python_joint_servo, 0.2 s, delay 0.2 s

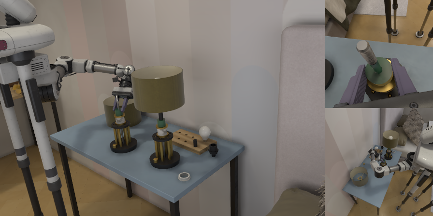R joints -51 96 99 108 -137 -92 -75, 570 -76 223, -66 -25 -71, -36 93 1, 39. Torso joints 669. Base. Camera -366 -1367 802, 65 67 -35, 69 -72 -8
arm.servo_j([-0.885, 1.678, 1.726, 1.887, -2.387, -1.599, -1.301])
arm.gripper.move(0.039)
torso.move(0.669)
base.move(0.000, 0.000, 0.000)

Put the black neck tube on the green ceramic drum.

arm.servo_j([-0.883, 1.679, 1.724, 1.875, -2.390, -1.602, -1.303])
arm.gripper.move(0.050)
